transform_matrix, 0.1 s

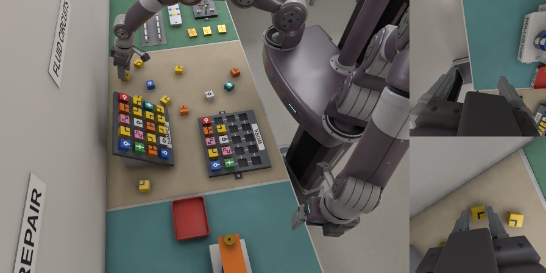R 609 -414 41, 23 -12 -97, -51 -86 -1, 42. L 266 400 167, -1 -1 -100, 91 -42 0, 94. Base. Camera 572 498 868, -17 -52 -84, -94 34 -2
right matrix: 0.832 -0.506 0.225 0.609 -0.491 -0.862 -0.123 -0.414 0.257 -0.008 -0.966 0.041; gripper: 0.042
left matrix: 0.425 0.905 -0.007 0.266 0.905 -0.425 -0.012 0.400 -0.013 -0.001 -1.000 0.167; gripper: 0.094
base: 0.000 0.000 0.000

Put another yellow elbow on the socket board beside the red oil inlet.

right matrix: 0.833 -0.504 0.227 0.608 -0.489 -0.864 -0.124 -0.415 0.258 -0.008 -0.966 0.026
left matrix: 0.425 0.905 -0.007 0.266 0.905 -0.425 -0.013 0.400 -0.015 -0.001 -1.000 0.167
